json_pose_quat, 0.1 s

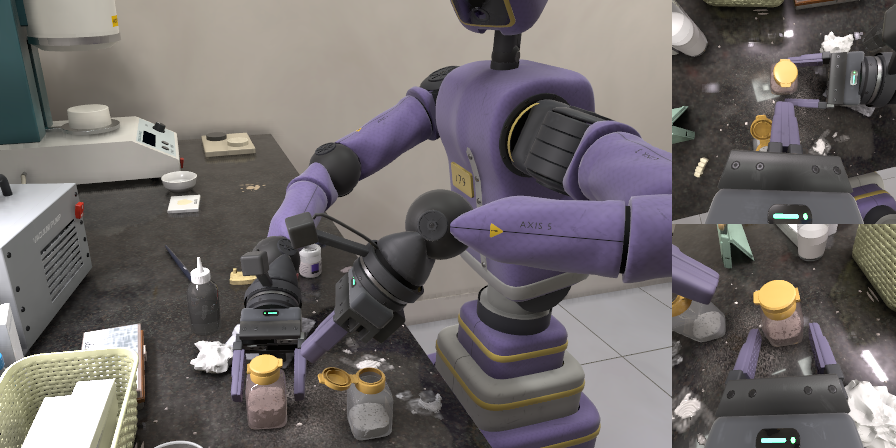R 453 221 22, 22 89 -39, 97 -24 0, 55. L 408 252 88, 63 -18 -75, -27 -96 0, 0. Camera 517 716 429, -25 -88 -40, -96 27 0
{"right": {"position": [0.453, 0.221, 0.022], "rotation": [0.339, -0.657, -0.514, -0.435], "gripper": 0.055}, "left": {"position": [0.408, 0.252, 0.088], "rotation": [0.049, 0.928, -0.129, 0.347], "gripper": 0.000}}

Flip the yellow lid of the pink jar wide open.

{"right": {"position": [0.456, 0.229, 0.021], "rotation": [0.339, -0.657, -0.514, -0.434], "gripper": 0.015}, "left": {"position": [0.416, 0.249, 0.076], "rotation": [0.051, 0.927, -0.133, 0.347]}}
